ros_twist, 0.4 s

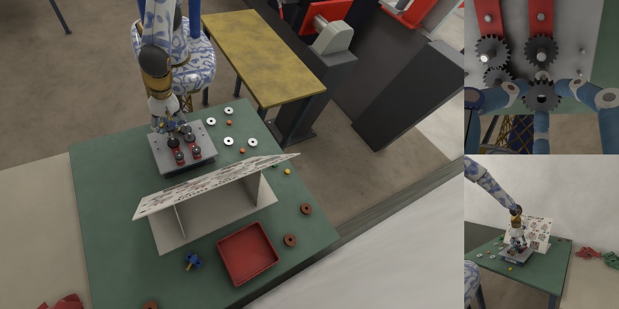R 431 -124 117, 0 0 -100, -51 -86 0, 33, tips 0 -24 146, 20 12 146, -23 13 146. Base. Camera 914 -191 725, -42 31 -85, 42 90 12

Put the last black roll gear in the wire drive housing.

twist: {linear: {x: 0.000, y: -0.001, z: -0.034}, angular: {x: 0.00, y: 0.00, z: 0.00}}
gripper: {position: 0.018}
thumb: {thumb_x: 0.000, thumb_y: 0.000, thumb_z: 0.000}
index: {index_x: 0.000, index_y: 0.000, index_z: 0.000}
middle: {middle_x: 0.000, middle_y: 0.000, middle_z: 0.000}
cmd_vel: {linear: {x: 0.000, y: 0.000}, angular: {z: 0.000}}
